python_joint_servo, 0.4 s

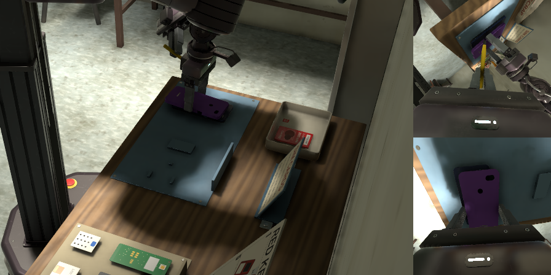R joints 78 19 -113 104 -70 -13 19, 333 -58 818, -7 -6 -100, -41 -91 8, 75. L joints -15 53 -24 115 -50 16 -38, 281 62 881, 1 -92 -38, 65 -29 71, 8. Torso joints 780. Base. Camera 292 -1293 1741, 5 76 -65, 100 -3 4
right.servo_j([1.366, 0.334, -1.974, 1.813, -1.219, -0.232, 0.329])
right.gripper.move(0.075)
left.servo_j([-0.256, 0.918, -0.415, 2.008, -0.871, 0.274, -0.656])
left.gripper.move(0.008)
torso.move(0.780)
base.move(0.000, 0.000, 0.000)

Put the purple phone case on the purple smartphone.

right.servo_j([1.361, 0.301, -1.968, 1.733, -1.211, -0.209, 0.286])
right.gripper.move(0.065)
left.servo_j([-0.257, 0.918, -0.415, 2.009, -0.870, 0.274, -0.656])
left.gripper.move(0.000)
